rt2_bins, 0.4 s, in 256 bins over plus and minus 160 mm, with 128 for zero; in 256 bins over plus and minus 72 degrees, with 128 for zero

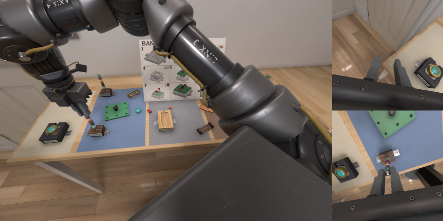R 535 24 138, 0 -1 -100, -61 -80 1, 13. L 578 340 108, 73 11 -67, 15 -99 0, 29. Base. Head -35 48. Camera 114 -45 490, 54 -39 -75, -58 -82 0

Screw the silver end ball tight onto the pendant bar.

0 128 128 128 128 127 63 254 128 128 128 128 128 128 187 128 128 128 128 128
